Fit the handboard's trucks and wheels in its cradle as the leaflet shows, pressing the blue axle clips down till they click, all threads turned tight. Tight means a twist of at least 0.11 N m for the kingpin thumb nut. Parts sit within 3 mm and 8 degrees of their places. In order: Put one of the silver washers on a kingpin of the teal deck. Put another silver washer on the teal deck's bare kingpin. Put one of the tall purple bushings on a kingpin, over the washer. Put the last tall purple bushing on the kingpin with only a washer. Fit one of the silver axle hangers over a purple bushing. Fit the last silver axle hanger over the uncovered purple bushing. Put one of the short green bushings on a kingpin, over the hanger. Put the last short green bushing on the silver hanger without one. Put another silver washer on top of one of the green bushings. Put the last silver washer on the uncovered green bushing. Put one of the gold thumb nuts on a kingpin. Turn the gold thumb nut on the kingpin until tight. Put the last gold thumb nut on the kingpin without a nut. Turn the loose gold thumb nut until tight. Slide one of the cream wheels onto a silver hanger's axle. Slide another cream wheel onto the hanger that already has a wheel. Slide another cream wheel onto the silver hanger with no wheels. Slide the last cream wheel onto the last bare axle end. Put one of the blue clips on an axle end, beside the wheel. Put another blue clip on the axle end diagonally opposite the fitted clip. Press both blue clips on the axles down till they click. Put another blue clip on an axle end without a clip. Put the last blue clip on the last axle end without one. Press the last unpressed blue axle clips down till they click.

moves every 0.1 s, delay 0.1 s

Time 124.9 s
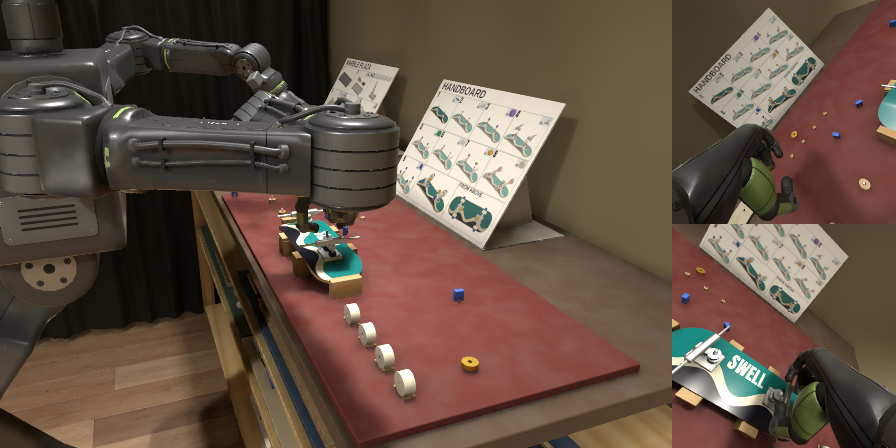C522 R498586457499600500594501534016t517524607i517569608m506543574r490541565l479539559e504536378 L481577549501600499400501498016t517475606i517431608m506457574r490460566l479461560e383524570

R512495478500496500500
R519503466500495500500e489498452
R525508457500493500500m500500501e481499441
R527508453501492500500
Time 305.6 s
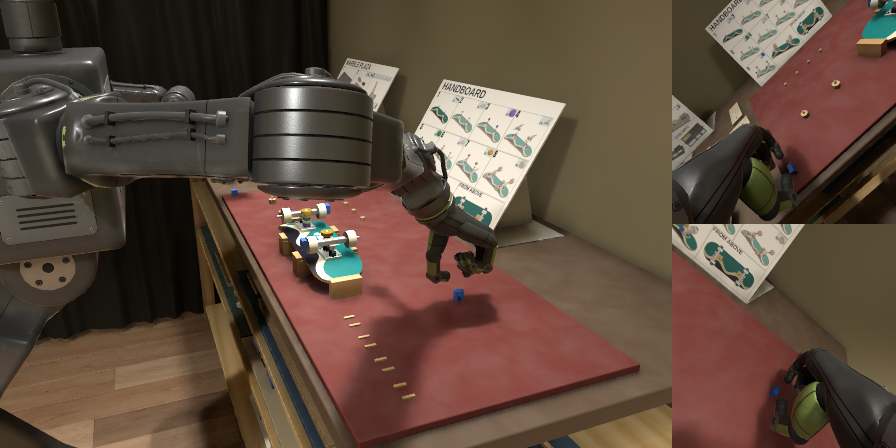C522 R545599432499600500592501538012t517528607i517566608m507544574r490540566l478539559e497527354 L437601563500600499404500472012t517472607i517434608m506456574r490460566l478461560e339542554

L500510499t500495500i501505500
L499507499
L499503499i501505500
Li500505500
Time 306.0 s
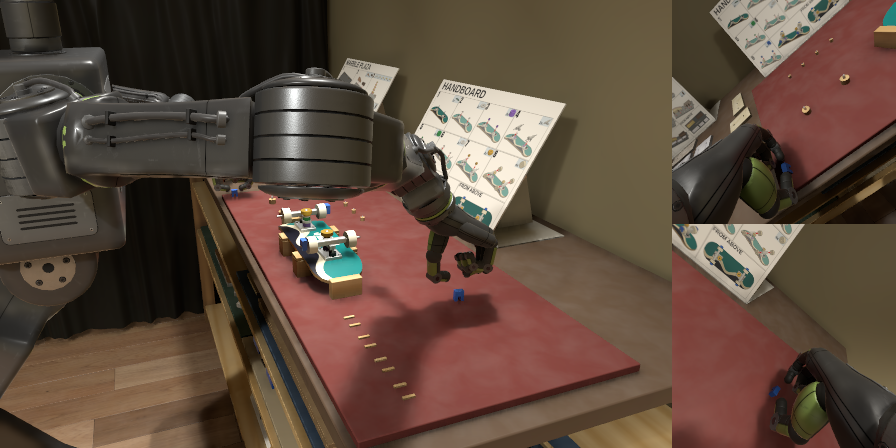C522 R545599432499600500592501538012t517528607i517566608m507544574r490540566l478539559e497527354 L438604563500600499405500469005t518468607i518438608m506456574r490460566l478461560e340541554

Lt500499500i500505500
Lt500498500i500506500
Lt500501499i500501499
Lt501498498i501503497m500500498r500500499l500499498
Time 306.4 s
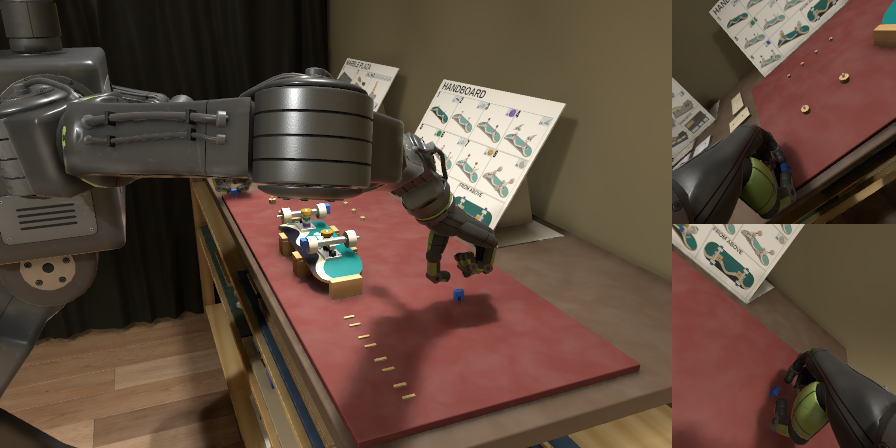C522 R545599432499600500592501538012t517528607i517566608m507544574r490540566l478539559e497527354 L438604563500600499405500470003t517467607i518442609m506456574r490460566l478461560e340541554

Lt501495497i501505496m500500497r500500497l501500497
Lm500500497l501499497
Lt500494497i501507497m500500497r500500497l501499497
Lm500500497r500500497
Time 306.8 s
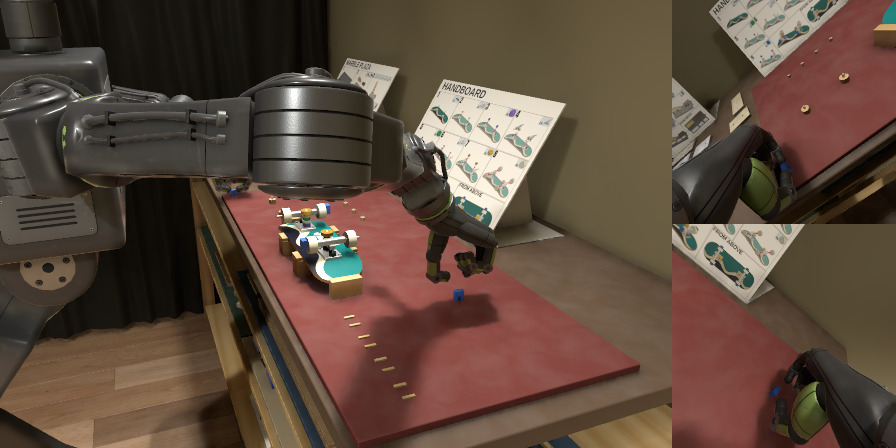C522 R545599432499600500592501538012t517528607i517566608m507544574r490540566l478539559e497527354 L437605563500600499405500470003t518467606i518442608m506456571r490460563l479460557e340541554

Lm500500497l500500498
Lm500500497r500500497l500500498
hold
Lm500500497r500499497l500499498
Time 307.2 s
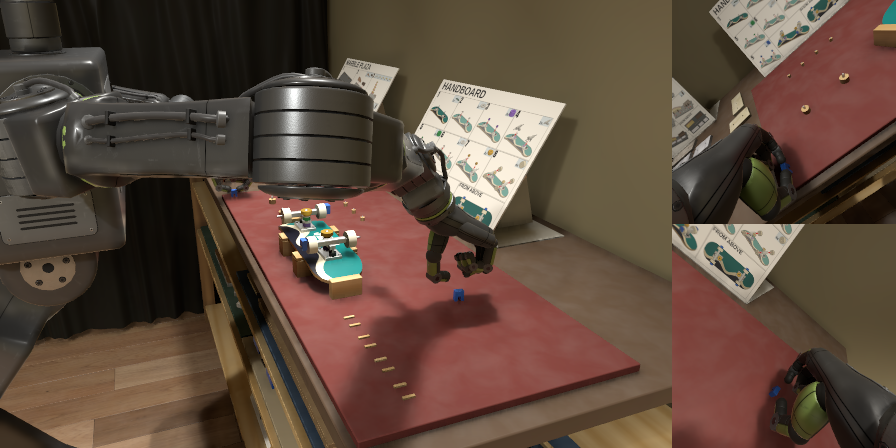C522 R545599432499600500592501538012t517528607i517566608m507544574r490540566l478539559e497527354 L437605563500600499405500470002t518467606i518442608m506456567r490460559l479460554e340541554

L500498499
L500494499m500500497r500499498l500499498
L500488499e498504498
L501485495500502500500
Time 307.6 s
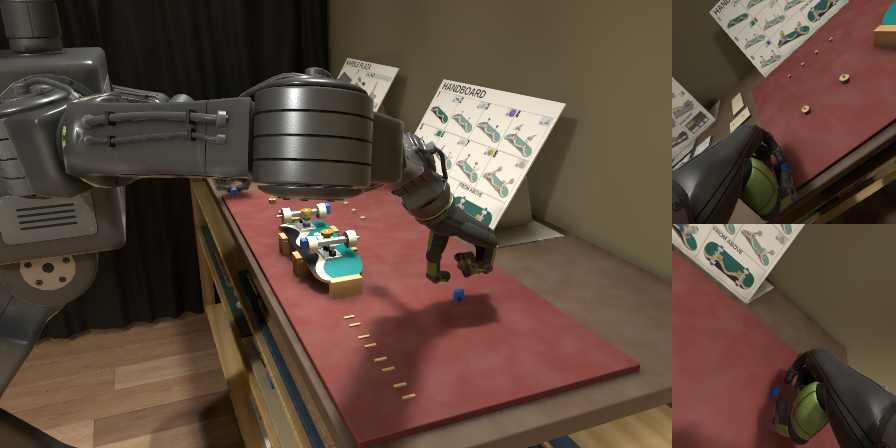C522 R545599432499600500592501538012t517528607i517566608m507544574r490540566l478539559e497527354 L438602563500600499405500470002t518467606i518442608m506456564r490459557l478459552e339542554

L504485490500505500500m500499499r499499499
L508487480501511500500
L512490470500516500500
L515491462500519500500
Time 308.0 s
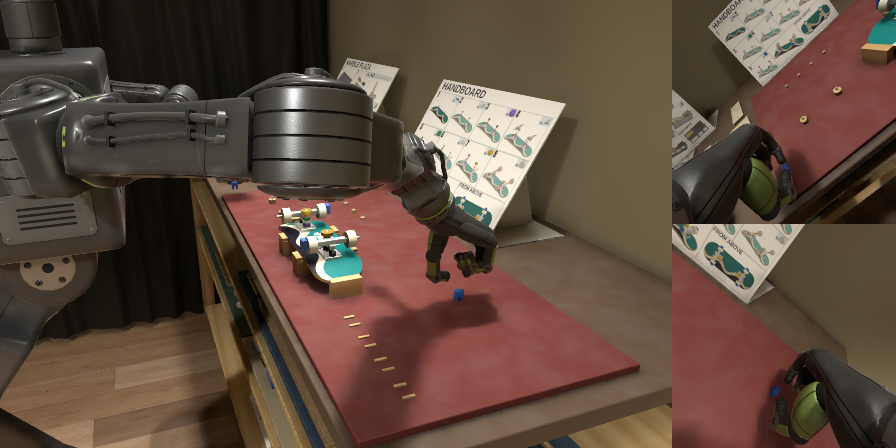C522 R545599432499600500592501538012t517528607i517566608m507544574r490540566l478539559e497527354 L440597557500600500402500481003t518466606i518442608m506455563r490458556l478459551e342541556

L517490459500521500500
L518490458500523500500
L518490458500523500500
L518490458499523500500
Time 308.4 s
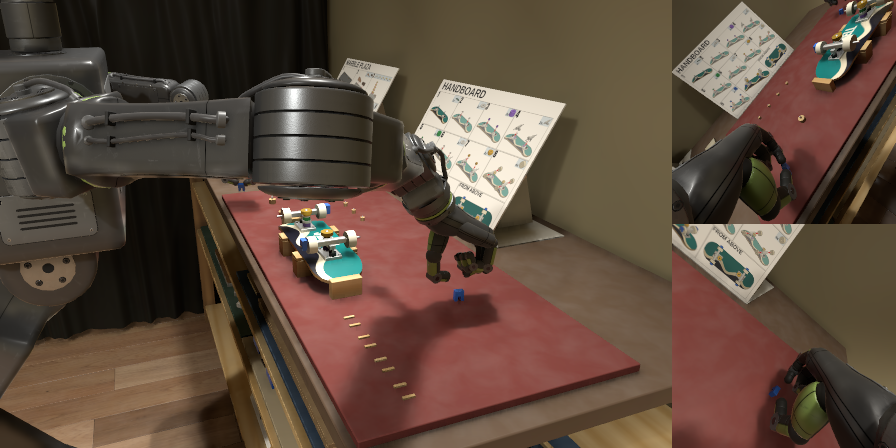C522 R545599432499600500592501538012t517528607i517566608m507544574r490540566l478539559e497527354 L448594540500600500401500513003t518467606i518442608m506455563r490458556l478459551e353538563

L517490458499523500500
L517490458500522500500
L517490458500522500500
Re500500501 L518490459499522499500e549485508
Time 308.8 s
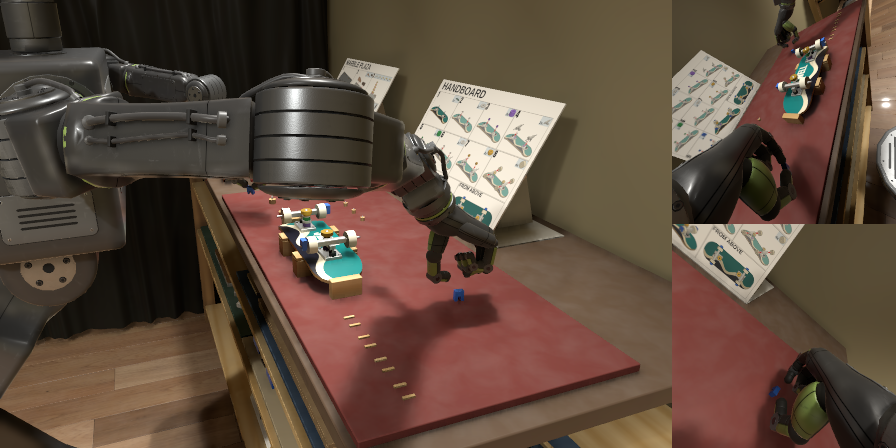C522 R545599432499600500592501538012t517528607i517566608m507544574r490540566l478539559e497527354 L457589520499600500413499549003t518467606i518442608m506455563r490458556l478459551e372534569

L518489458499522499500
L517489459500522500500
L517490458500523500500
R499499499 L518490458499523500500
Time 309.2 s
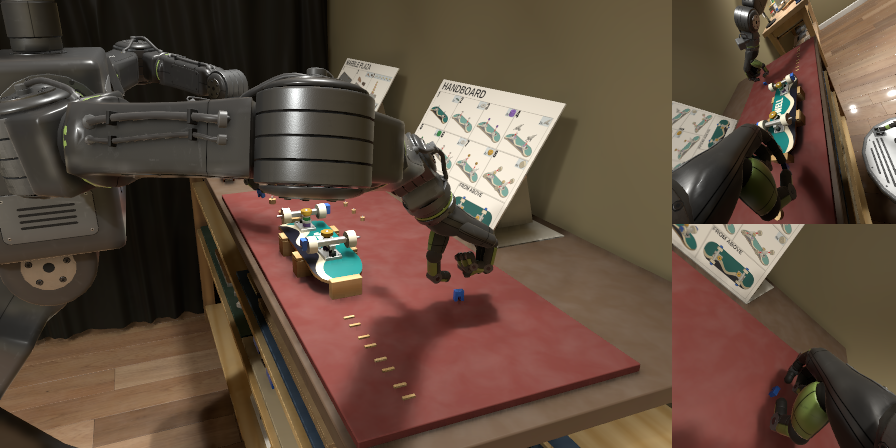C522 R545599432499600500592501538012t517528607i517566608m507544574r490540566l478539559e497527354 L465586505499600500431500572003t518467606i518442608m506455563r490458556l478459551e395527570

L517491460499521500500e553489488
L514492464499519499500t499495498r500499499
L511493471500516499500
L507499482500510500500
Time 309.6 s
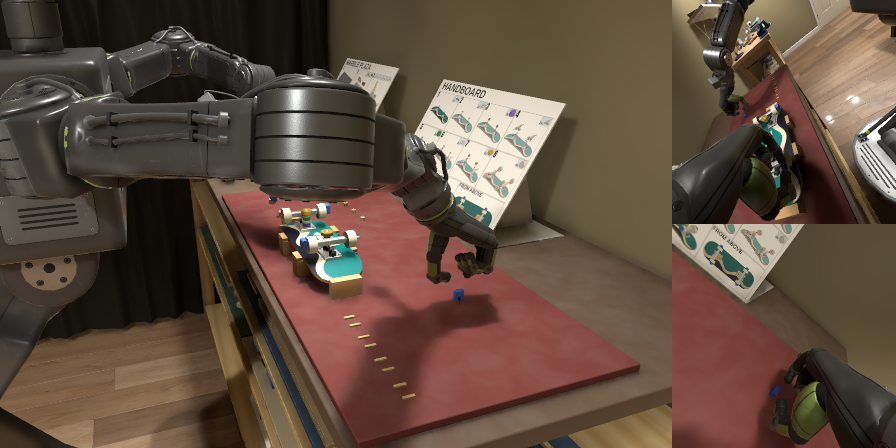C522 R546599432499600500592501538012t517528607i517566608m507544574r490540566l478539559e497527354 L473582487500600500458500591003t518467607i518442608m506455563r490457556l478459551e415523565

L503504491499505500500
L500505497
L499501499500500499500
hold
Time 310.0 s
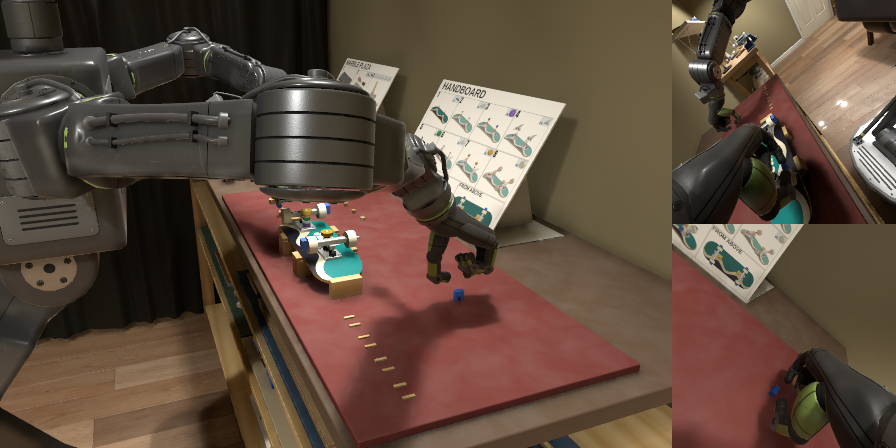C522 R545599432499600500592501538012t517528607i517566608m507544574r490540566l478539559e497527354 L474584485499600499462501593003t517467607i518442608m506455563r490457556l478459551e419524563

hold
hold
hold
L499499501
L498500501
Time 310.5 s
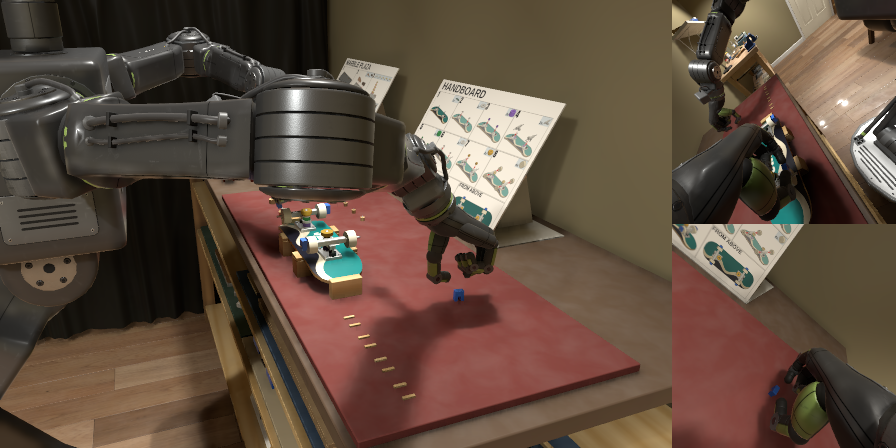C522 R546599432499600500592501538012t517528607i517566608m507544574r490540566l478539559e497527354 L474583485500600500462500592003t517467607i518442608m506455563r490457556l478459551e418524564

L498500501
hold
hold
hold
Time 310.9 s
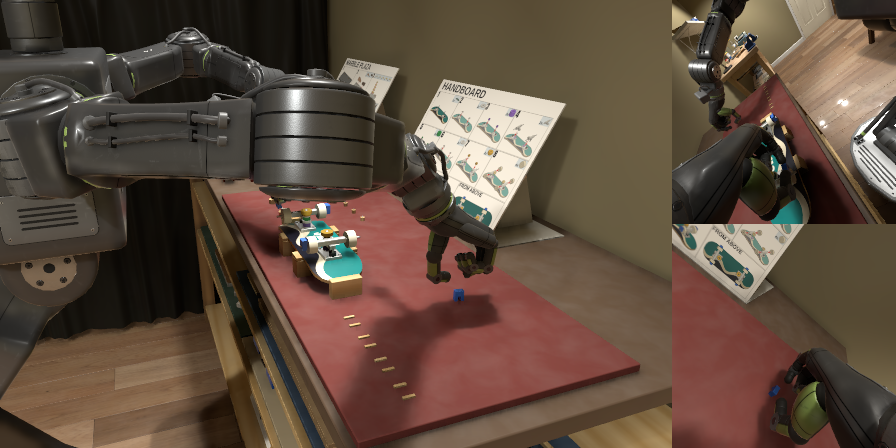C522 R545599432499600500592501538012t517528607i517566608m507544574r490540566l478539559e497527354 L474584485500600500462500592003t517467607i518442608m506455563r490457556l478459551e418524564

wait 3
L500502500501498498500
L500505500502497496500
L500507500502496495500
L501507500501497495500
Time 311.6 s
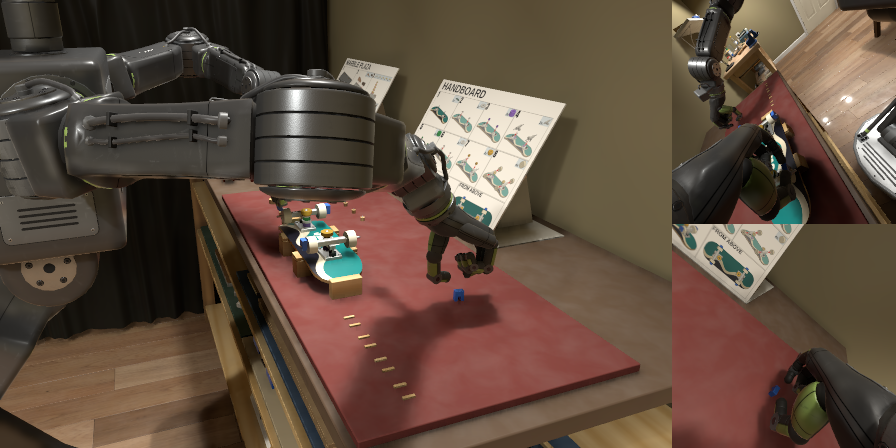C522 R545599432499600500592501538012t517528607i517566608m507544574r490540566l478539559e497527354 L475586485504600502458500591003t517467607i518442608m506455563r490457556l478459551e418524564

L500507500501498497500
L500507500e502498499
Le502498499
hold
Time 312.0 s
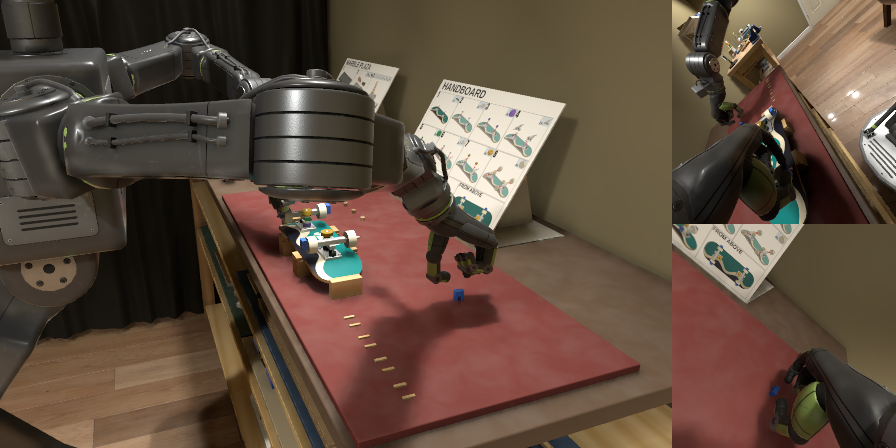C522 R545599432499600500592501538012t517528607i517566608m507544574r490540566l478539559e497527354 L475589485507600503457500590003t517467607i518443608m506455563r490457556l478459551e418524564

L499499500
hold
hold
R500501500500505500500 L499501500
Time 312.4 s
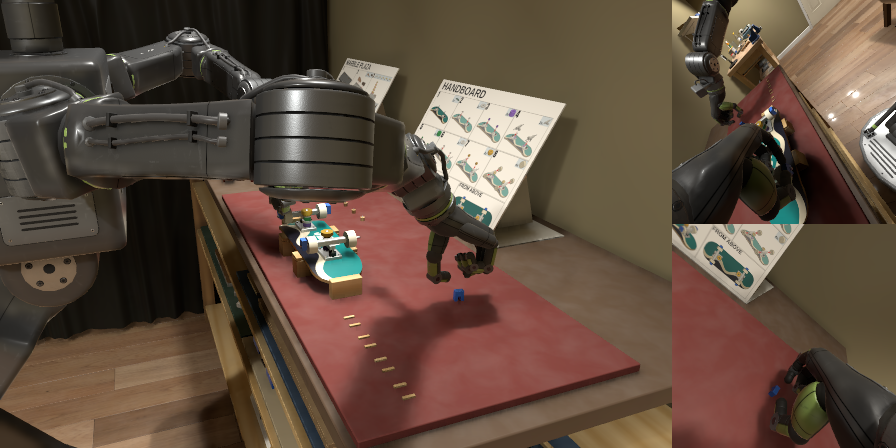C522 R546599432499600500593501537012t517528607i517566608m507544574r490540566l478539559e497527354 L475589485507600503457500590003t517467607i518443608m506455563r490457556l478459551e418524564

R502504501500511500500 L499502500t500495497i501505497
R503506502500514500500 L499502500t500498499i500502499
R503508502500514500500 Lt500501500i500499500
R501510501500510500500e505504511 Lt500504500i500497500
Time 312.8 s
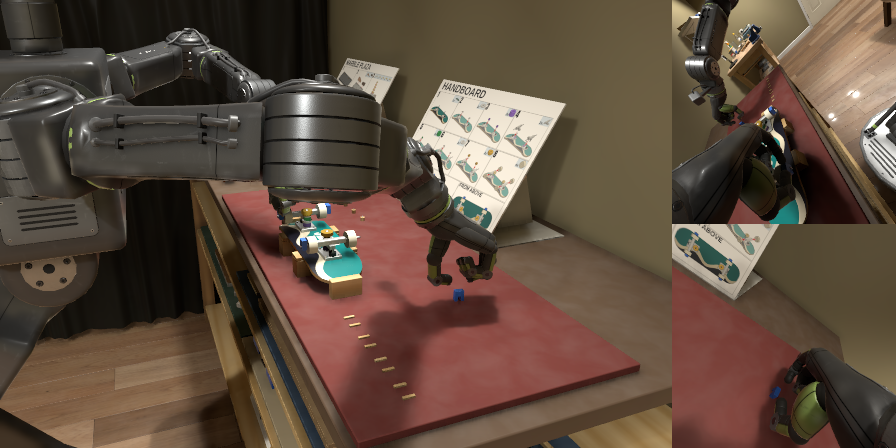C522 R547602433499600500598501521012t517528607i517566608m507544574r490540566l478539559e499529358 L475589485507600503457500590003t517467606i518442608m506455563r490457556l478459551e418525564

R500511500t500505500i501495500e503503507 Lt500506501i499495500
R499508500 Lt500505501i499493500m500501505r500502504l500501502
R498503500i500495500 Lt500501500i499496500m500502507r500501504l501502505
Ri500495500 Lt501499499m500502507r500502507l500501504
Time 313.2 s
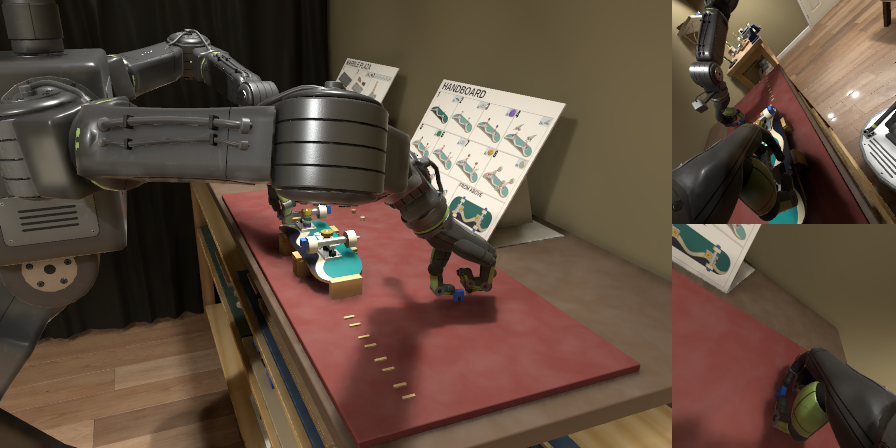C522 R547605433499600500599501517005t517532607i518561608m507544574r490540566l478539559e499530360 L475590485507600503457500590011t517472607i517435608m506457567r490459559l478460553e418525564

Rt500501500i500495500 Lm500500506
Rt500502500i501495500 Lt500499500m500499504r500499503l500500502
Rt500500499i500499499 Lt500499500m500499503r500500502
Rt501502497i501497497m500500498r500500498l501500498 Lr500500502
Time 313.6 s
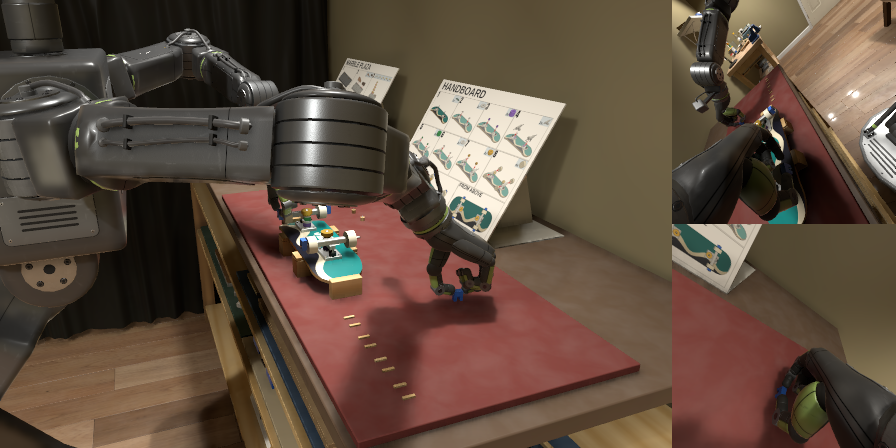C522 R547605433499600500599501517003t517532607i518558608m507544574r490540566l478539559e499530360 L475590485507600503457500590010t517471606i517435608m506456574r490459564l478460557e418525564

Rt501505496i501495496m500500497r500500497 L499499500l501500502
Rt501505497m500500497l501500497 Lr500500502
Rt500505498i501493497m500500497r500500497 L499498500
R499494500m500500497r500500497l501500498 L499493500l500501501
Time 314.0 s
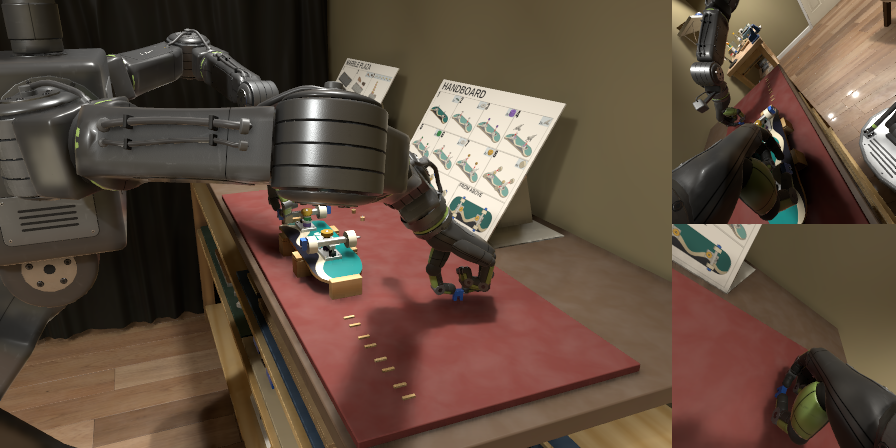C522 R547605433499600500599501517002t518533606i518558608m507544570r490540562l479539556e499530360 L475589485507600503457500590009t518470606i517435608m506456574r490459566l479460559e418525564

R499488500500499500500m500500497r500500497l500500498 L499488500
R497484502500496500500m500500497r500500497l500500498 L499488500499496502500
R493484504500492500500 L499492499498492504500
R487486508500484500500m500500497r500501497l500501498 L499494500498490504500
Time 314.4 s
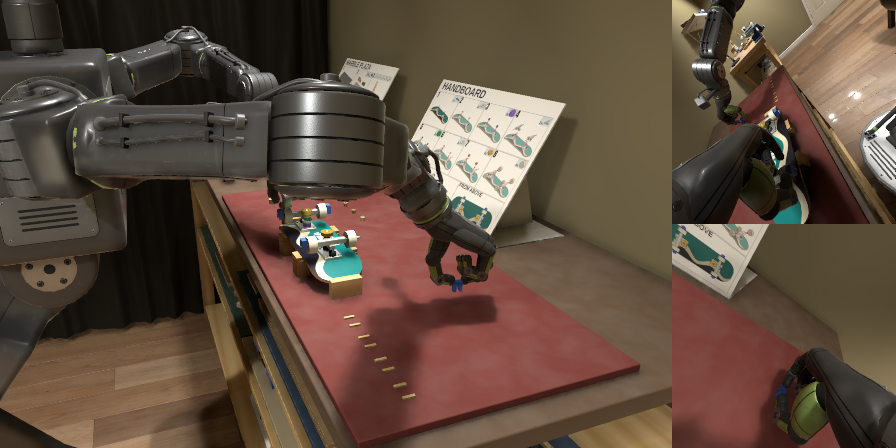C522 R546600434499600500597501523002t518533606i518558608m507544567r490540560l479539554e499527358 L475585485504600502452500587009t518470606i517435608m506456574r490459566l478461559e417523564

R481488512500475500500 L499495500498491504500
R477488515500470500500m500500497r500501498l500501498e495491491 L498497500498494503500
R475487517500467500500e496490494 L499499500499498501500
R474487517500466500500e497492496 L499500500
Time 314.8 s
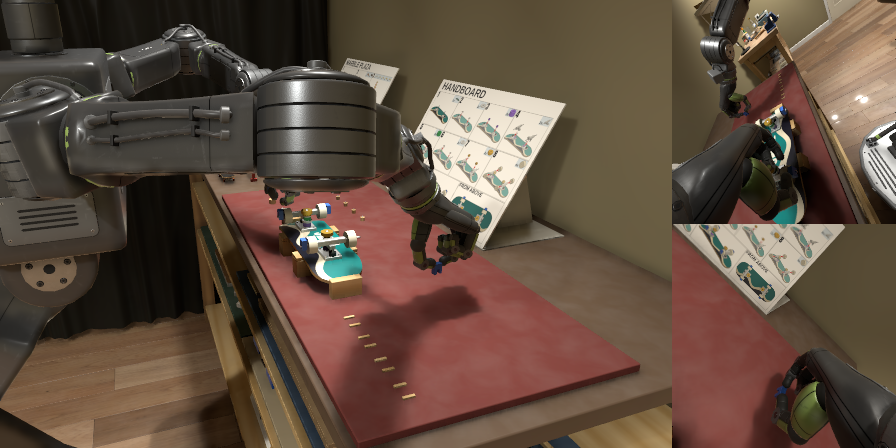C522 R536594441499600499575501566002t518533606i518558608m507544564r490541557l478541552e497524355 L475584485500600499444501583009t518470606i517435608m506456574r490459566l478461559e416522564

R474488517500466500500m500501499r500501499l500501499e498493498
R475487517501466500500
R475488517501466500500
R475487518500466501500r500502499
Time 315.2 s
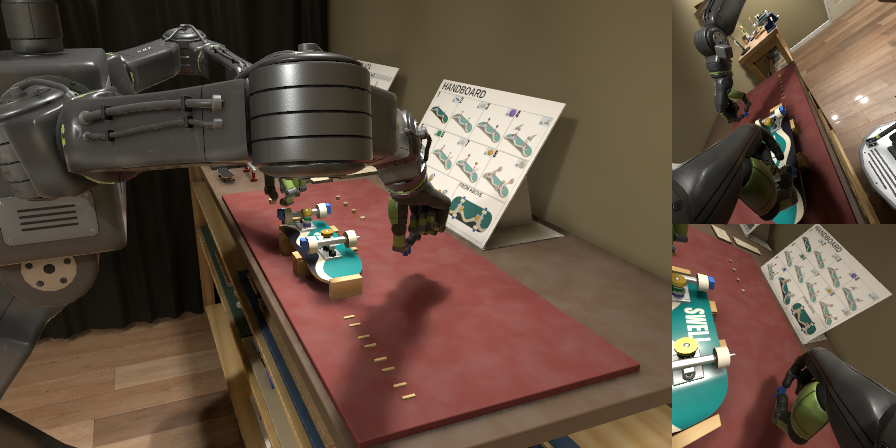C522 R525589448500600500534501594003t518533606i518558608m507545563r490542556l478542551e496522354 L475585485500600499444500583009t518470606i517435608m506456574r490459566l478461559e416523564

R475488518500466501500
R475488518500466500500
R475488517500466500500
R478489514500470500500
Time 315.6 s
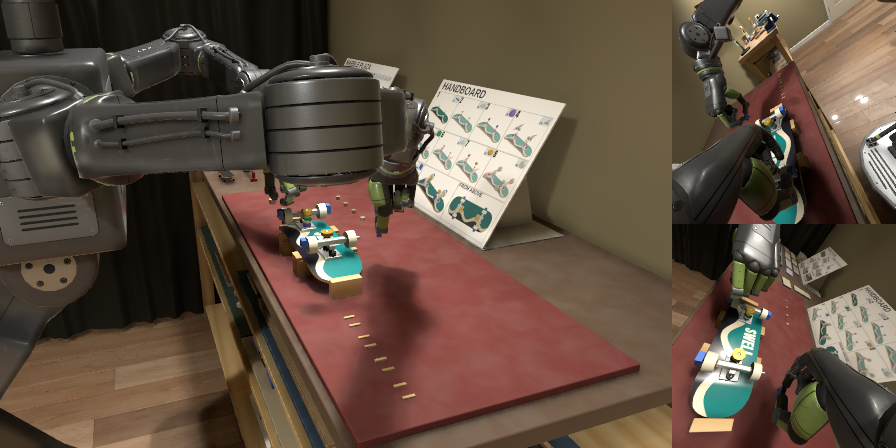C522 R515584456499600499485501599003t518533606i518558608m507545563r490543556l478542551e499526360 L475585485500600499444500583009t518470606i517435608m506456574r490459566l478461559e416523564

R482491512501476500500e507505518
R487498508501484500500e505503514
R493504504500492500500
R497505500500497501500
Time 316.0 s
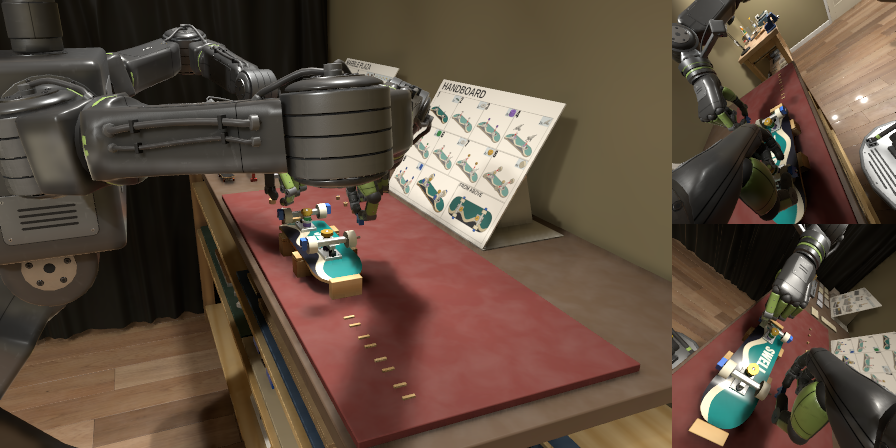C522 R510584459499600499465500594003t518533606i518558608m507545563r490543556l478542551e501527366 L475585485500600499444501583009t518470606i517435608m506456574r490459566l478461559e416523564

hold
R499499499500500500500
hold
hold
